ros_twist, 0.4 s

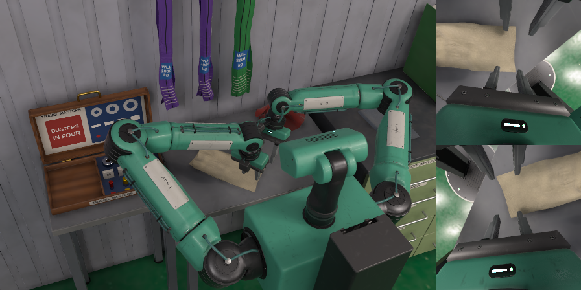R 476 -95 71, -18 23 -96, 81 59 -1, 39. L 425 -14 72, 13 -18 -97, -82 -57 -1, 38. Base. Camera -528 554 1282, 65 -30 -70, -40 -92 3

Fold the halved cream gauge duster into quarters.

right_twist: {linear: {x: 0.000, y: 0.015, z: -0.041}, angular: {x: 0.01, y: 0.00, z: 0.29}}
right_gripper: {position: 0.039}
left_twist: {linear: {x: -0.016, y: -0.022, z: -0.043}, angular: {x: -0.06, y: -0.03, z: 0.30}}
left_gripper: {position: 0.038}
cmd_vel: {linear: {x: 0.000, y: 0.000}, angular: {z: 0.000}}
